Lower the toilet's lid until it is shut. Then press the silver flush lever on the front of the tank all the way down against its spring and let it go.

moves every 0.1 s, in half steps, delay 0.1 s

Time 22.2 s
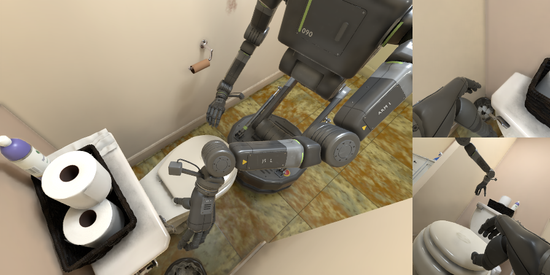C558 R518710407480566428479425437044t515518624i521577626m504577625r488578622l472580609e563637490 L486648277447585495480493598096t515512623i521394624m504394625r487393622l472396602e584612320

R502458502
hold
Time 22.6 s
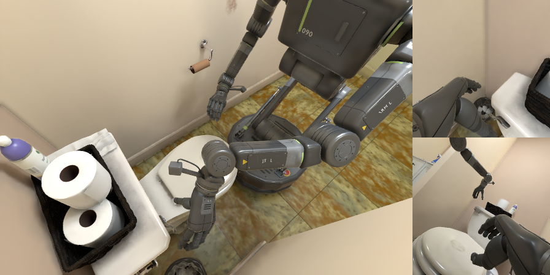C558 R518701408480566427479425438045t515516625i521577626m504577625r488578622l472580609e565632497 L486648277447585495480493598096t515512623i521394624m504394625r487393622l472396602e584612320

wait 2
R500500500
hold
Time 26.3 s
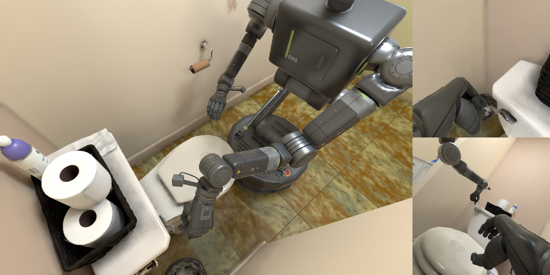C558 R518702408480566427479425438045t515516625i521577626m504577625r488578622l472580609e566639504 L486666277448585496480493598000t521456580i518452625m506456575r490459567l478462559e577644333

hold
hold
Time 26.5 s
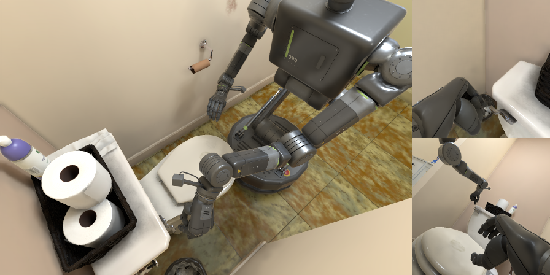C558 R518702408480566427479425438045t515516625i521577626m504577625r488578622l472580609e566639504 L486665277447585495480493598000t521456580i518452625m506456575r490459567l478462559e577644334

hold
L490510490
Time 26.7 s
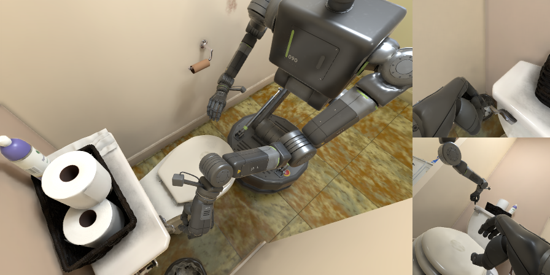C558 R518702408480566427479425438045t515516625i521577626m504577625r488578622l472580609e566639504 L486665277448585495480493598000t521456580i518452625m506456575r490459567l478462559e577644334

L481520483e493482478
L479526483e493480472
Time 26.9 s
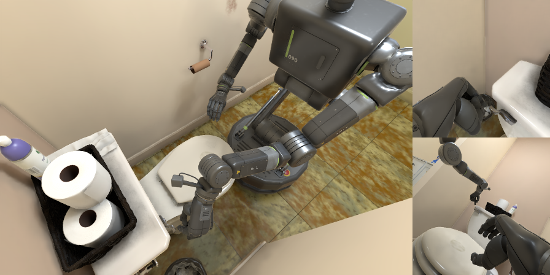C558 R518702408480566427479425438045t515516625i521577626m504577625r488578622l472580609e566639504 L485667277448585495480493598000t521456580i518452625m506456575r490459567l478462559e576644334

L486526491e499486478
L490528500e501492486
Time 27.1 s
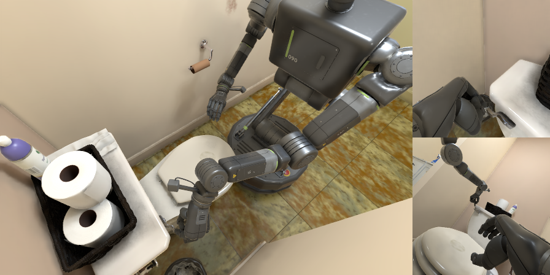C558 R518702408480566427479425438045t515516625i521577626m504577625r488578622l472580609e566639504 L483669275448585495479493598000t521456580i518452625m506456575r490459567l478462559e576642331

L492530506e505494486
L494536510e507498486
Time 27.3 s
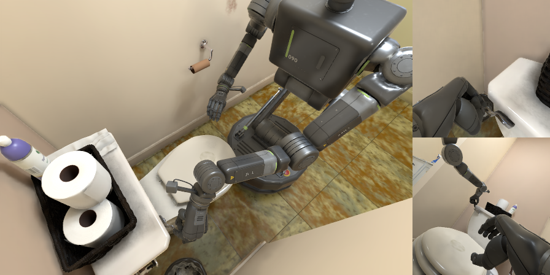C558 R518702408480566427479425438045t515516625i521577626m504577625r488578622l472580609e566639504 L481672275448585495480493598000t521456580i518452625m506456575r490459567l478462559e576641330

L494538510e505498486
L495544514e504496490
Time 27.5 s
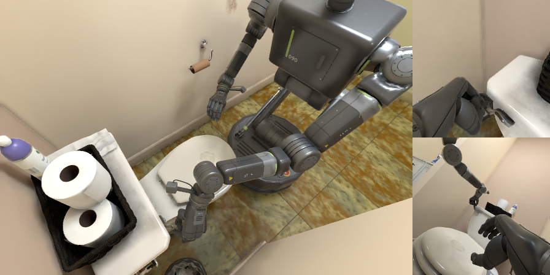C558 R518702408480566427479425438045t515516625i521577626m504577625r488578622l472580609e566639504 L481674276447585494479494598000t521456580i518452625m506456575r490459567l478462559e576640328

L493556516e500496494
R498500498 L491560518i499500500e498498498
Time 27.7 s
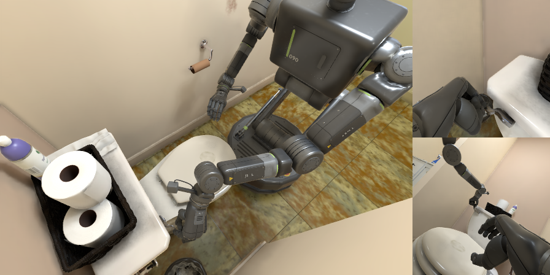C558 R518702408480565427479424438045t515516625i521577626m504577625r488578622l472580609e566639504 L481675276446584493479494598000t521456580i518452625m506456575r490459567l478462559e577640326

L489560522e494500502
L489560522i499500500e492500508
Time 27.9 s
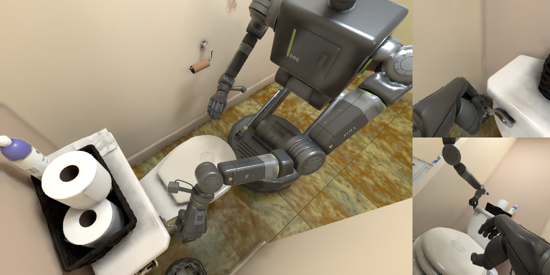C558 R519702408480565427479424438045t515516625i521577626m504577625r488578622l472580609e566639504 L481677275446584493479495598000t521456580i517452625m506456575r490459567l478462559e577639325

L489548520
hold
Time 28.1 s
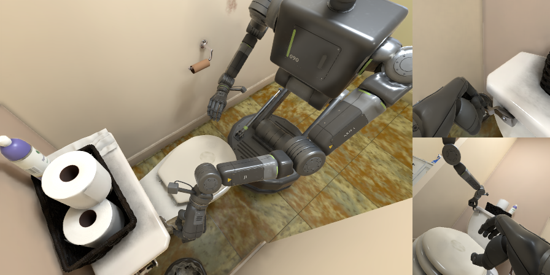C558 R518702408480566427479424438045t515516625i521577626m504577625r488578622l472580609e566639504 L481679276446584493479495598000t521456580i517451625m506456575r490459567l478462559e577639324

L491540520
L491540520i500502499
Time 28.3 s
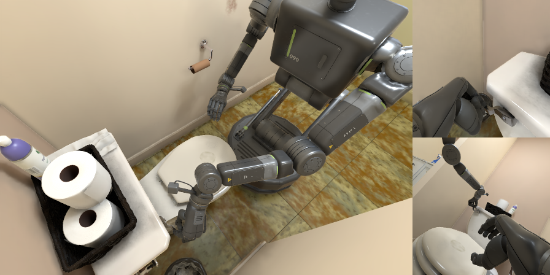C558 R518702408480565427479424438045t515516625i521577626m504577625r488578622l472580609e566639504 L481679276446584493479495598000t521456580i517451625m506456575r490459567l478462559e577638324

hold
Li500503499
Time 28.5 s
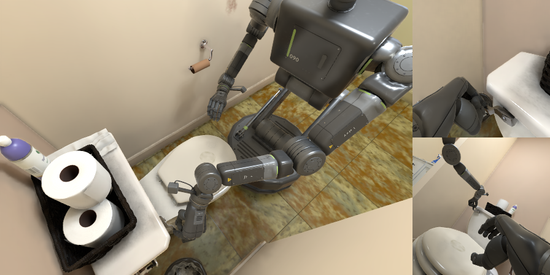C558 R518702408480565427479424438045t515516625i521577626m504577625r488578622l472580609e566639504 L481679276446584493479495598000t521456580i517450625m506456575r490459567l478462559e577638324

L493536518i500505499
L495526516
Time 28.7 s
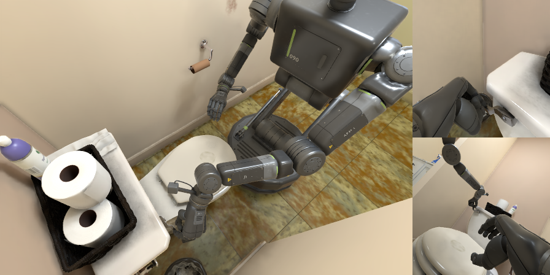C558 R518702408480565427479424438045t515516625i521577626m504577625r488578622l472580609e566639504 L481679276446584493479495598000t521456580i517451625m506456575r490459567l478462559e577639324

L496512512i500504499e504498494
L498496508e505494484
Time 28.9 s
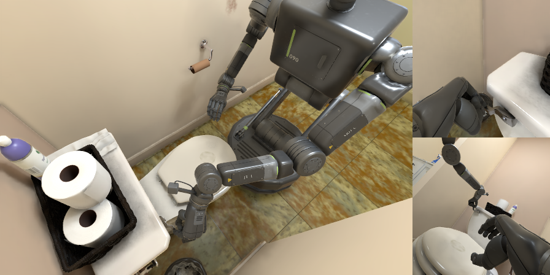C558 R518702408480566427479425438045t515516625i521577626m504577625r488578622l472580609e566639504 L481678276446584493479494598000t521456580i517452625m506456575r490459567l478462559e577639324

L502484504e507492482
L506472500
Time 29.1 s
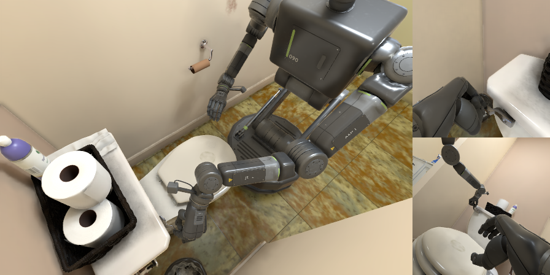C558 R518702408480566427479425438045t515516625i521577626m504577625r488578622l472580609e566639504 L481676275446584494479494598000t521456580i517452625m506456575r490459567l478462559e578638322

L514458499502502500500
L528438503498500504500i500503499
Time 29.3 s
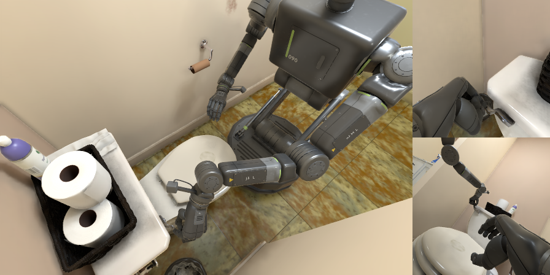C558 R518702408480566427479425438045t515516625i521577626m504577625r488578622l472580609e566639504 L481673276447585495479493598000t521456580i517453624m506456575r490459567l478462559e579638320

R502498500 L547424514492500508500i500499500
L561426536489500514500
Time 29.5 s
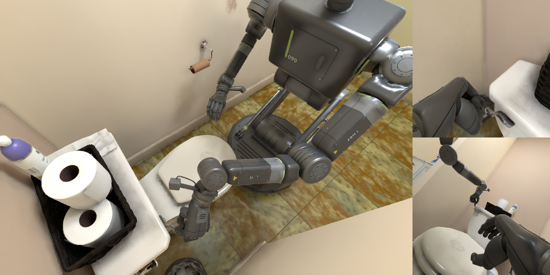C558 R518702408480566427479425438045t515516625i521577626m504577625r488578622l472580609e566639504 L484667276446584494480494598000t521456580i517454624m506456575r490459567l478462559e581639319

L566436552483500521500e574550499
L560450558481500525500e574550505
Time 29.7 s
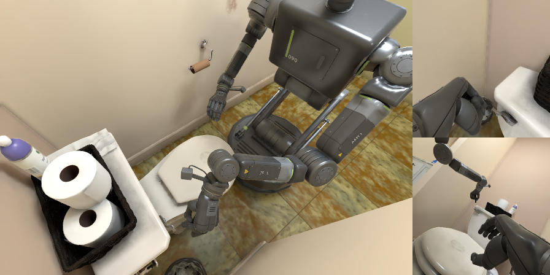C558 R518702408480566427479425438045t515516625i521577626m504577625r488578622l472580609e566639504 L488661278443582491480496598000t521456580i518455624m506456575r490459567l478462559e587642318

L550464554483500525500e562542510
L534478541487500519500
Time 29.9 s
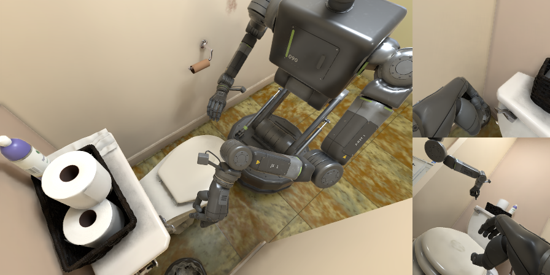C558 R518702408480566427479425438045t515516625i521577626m504577625r488578622l472580609e566639504 L495655285435575485480502598000t521456580i518455624m506456575r490459567l478462559e594647318

L519488521492500510500
L508496510
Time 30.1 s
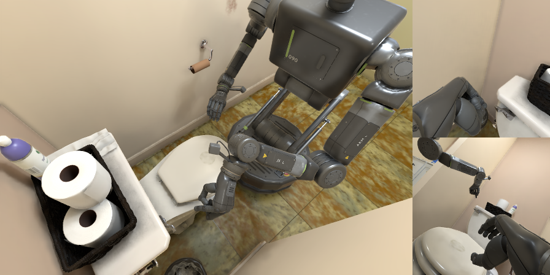C558 R518702408480566427479425438045t515516625i521577626m504577625r488578622l472580609e566639504 L498653288431570482479505598000t521456580i518455624m506456575r490459567l478462559e599651319

hold
L502500500
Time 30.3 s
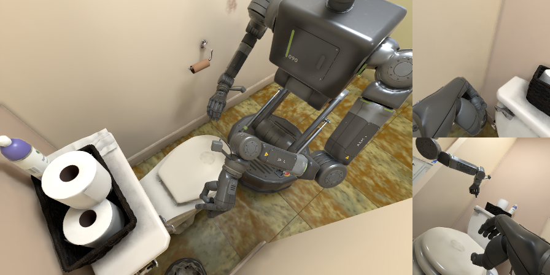C558 R518702408480566427479425438045t515516625i521577626m504577625r488578622l472580609e566639504 L499652289430569482479505598000t521456580i518455624m506456575r490459567l478462559e600651320

hold
hold
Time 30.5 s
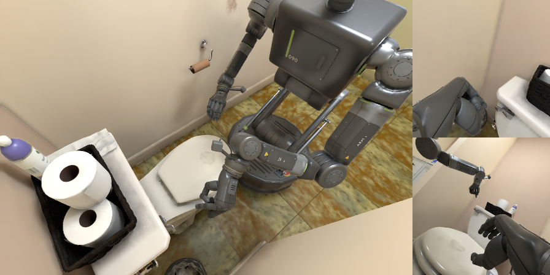C558 R518702408480566427479425438045t515516625i521577626m504577625r488578622l472580609e566639504 L499652289430569482479505598000t521456580i518455624m506456575r490459567l478462559e600651320

hold
L500502498
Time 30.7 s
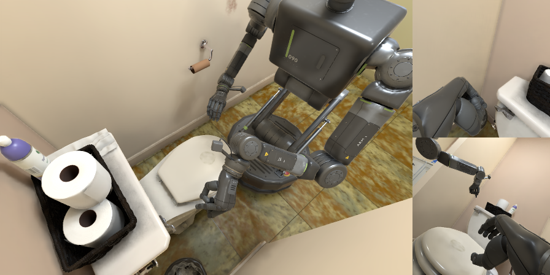C558 R518702408480566427479425438045t515516625i521577626m504577625r488578622l472580609e566639504 L499652289430569482479505598000t521456580i518455624m506456575r490459567l478462559e600651320

hold
L500502498
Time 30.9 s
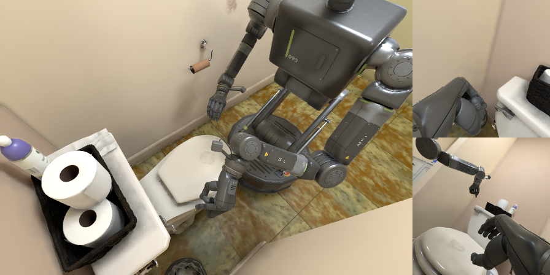C558 R518702408480566427479425438045t515516625i521577626m504577625r488578622l472580609e566639504 L499653289430569482479505598000t521456580i518455624m506456575r490459567l478462559e600651320

L500502498
hold
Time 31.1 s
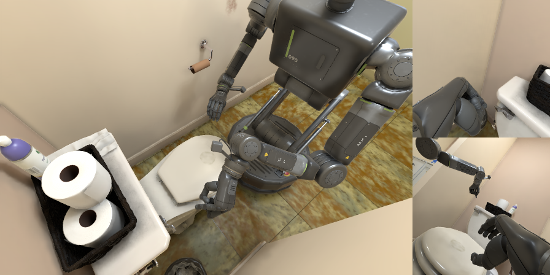C558 R518702408480566427479425438045t515516625i521577626m504577625r488578622l472580609e566639504 L499653289430569482479505598000t521456580i518455624m506456575r490459567l478462559e600651320

hold
hold
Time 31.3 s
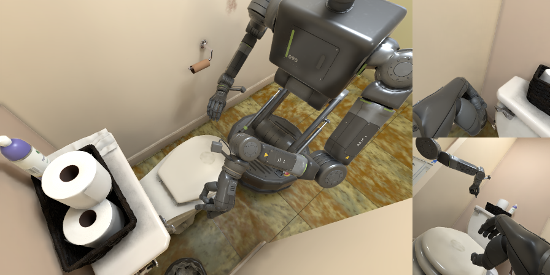C558 R518702408480566427479425438045t515516625i521577626m504577625r488578622l472580609e566639504 L499653288430569482479505598000t521456580i518455624m506456575r490459567l478462559e600651320

Lt500499505i499492503m500500502
Lt498504523i498476505m499497517r500502509l500501503
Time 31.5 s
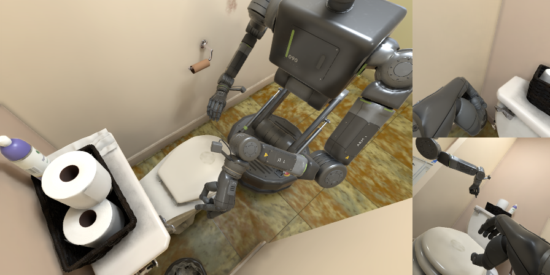C558 R518702408480566427479425438045t515516625i521577626m504577625r488578622l472580609e566639504 L499653288430569482479505598000t521456580i518455624m506456575r490459567l478462559e600651320

Lt496524540i498459504m498478540r499493535l501502521
Lt495548536i502451499m498456544r498467552l498481544
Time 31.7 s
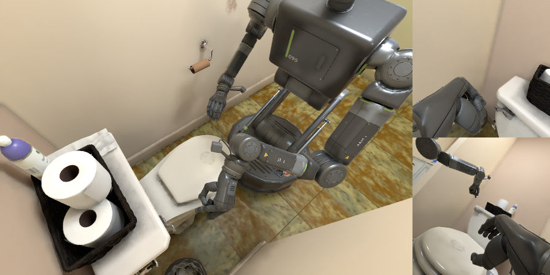C558 R518702408480566427479425438045t515516625i521577626m504577625r488578622l472580609e566639504 L499653288430569482479505598000t520457596i516441627m505456586r490461573l478463562e600651320

Lt496550518i504465497m499448530r498441542l494445541
Lt498531503i503483497m500463510r499447519l492437519
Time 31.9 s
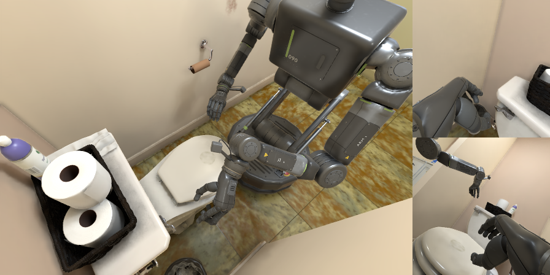C558 R518702408480566427479425438045t515516625i521577626m504577625r488578622l472580609e566639504 L498653288430569482479505598057t516490624i517410628m504425621r488441614l476455597e600651320

Lt499513499i503489497m500481501l498458499
Lt500505499m500490499r500486498l500481494
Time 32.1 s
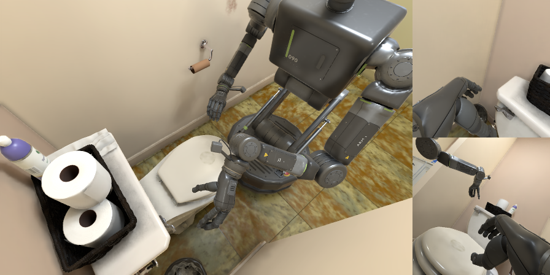C558 R518702408480566427479425438045t515516625i521577626m504577625r488578622l472580609e566639504 L499653288430570482479505598092t515509624i519403627m504401625r488404624l471407607e600651320

Lm500494500r500492498
Ll500497498
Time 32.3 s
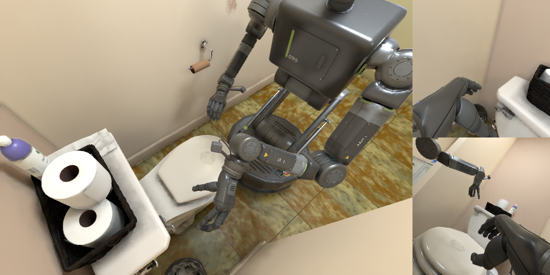C558 R518702408480566427479425438045t515516625i521577626m504577625r488578622l472580609e566639504 L499653288430570482479505598096t515511623i521397625m504396625r488397622l472397603e600651320

hold
hold
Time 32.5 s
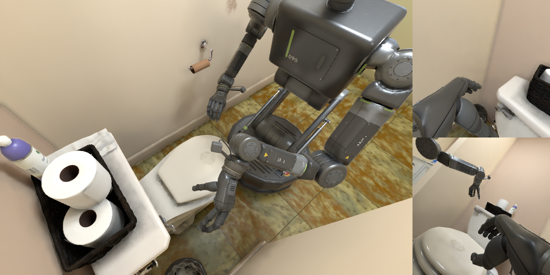C558 R518702408480566427479425438045t515516625i521577626m504577625r488578622l472580609e566639504 L499653288430570482479505598096t515512623i521397625m504394625r488394622l472398603e600651320

hold
hold
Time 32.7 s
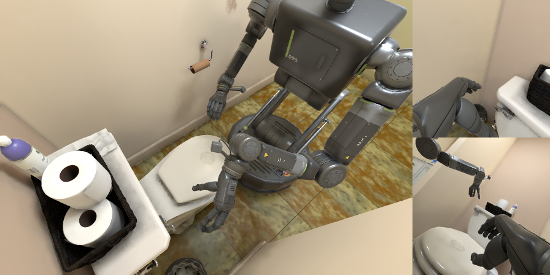C558 R518702408480566427479425438045t515516625i521577626m504577625r488578622l472580609e566639504 L499653288430570482479505598096t515512623i521396625m504394625r488393621l473399604e600651320

hold
hold
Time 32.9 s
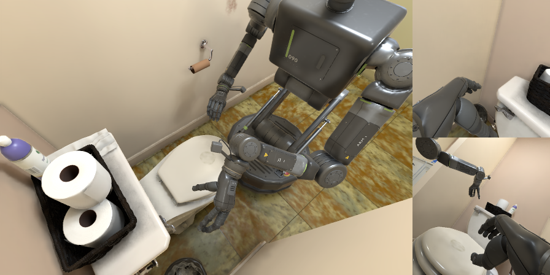C558 R518702408480566427479425438045t515516625i521577626m504577625r488578622l472580609e566639504 L499653288430570482479505598096t515512623i521396625m504394625r488393621l473399604e600651320

hold
hold
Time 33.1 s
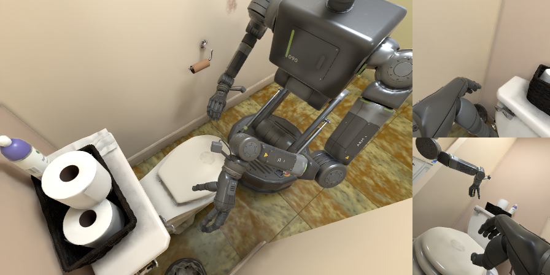C558 R518702408480566427479425438045t515516625i521577626m504577625r488578622l472580609e566639504 L499653288430570482479505598096t515512623i521396625m504394625r488393621l473399604e600651320

hold
hold
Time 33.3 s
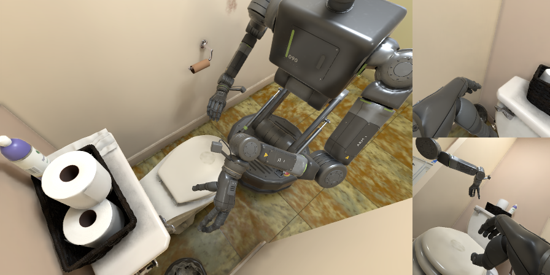C558 R518702408480566427479425438045t515516625i521577626m504577625r488578622l472580609e566639504 L499653288430570482479505598096t515512623i521396625m504394625r488393621l473399604e600651320

hold
hold
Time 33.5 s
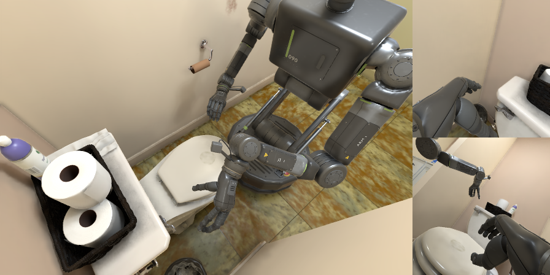C558 R518702408480566427479425438045t515516625i521577626m504577625r488578622l472580609e566639504 L499653288430570482479505598096t515512623i521396625m504394625r488393621l473399604e600651320

hold
hold
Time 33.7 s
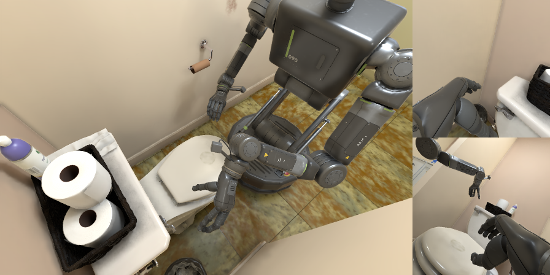C558 R518702408480566427479425438045t515516625i521577626m504577625r488578622l472580609e566639504 L499653288430570482479505598096t515512623i521396625m504394625r488393621l473399604e600651320

hold
hold
